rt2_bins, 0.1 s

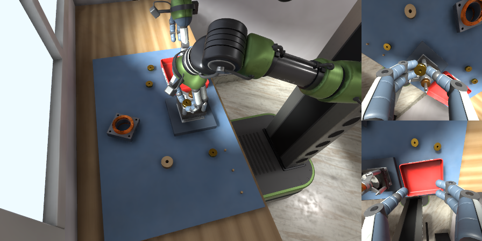R 472 -166 164, 0 0 -100, 1 -100 0, 56, tips 0 -37 145, 12 36 147, -12 36 146. L 503 40 144, 0 0 -100, 58 -82 0, 14, tips 0 15 144, 12 -16 146, -12 -16 146. Base. Camera 630 395 637, -17 -51 -84, -97 24 4

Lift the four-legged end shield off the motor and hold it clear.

0 127 145 128 128 128 128 141 128 128 128 128 128 128 128 128 128 128 144 128 128 128 128 255 128 128 128 128 128 128 128 128 128 128 128 128
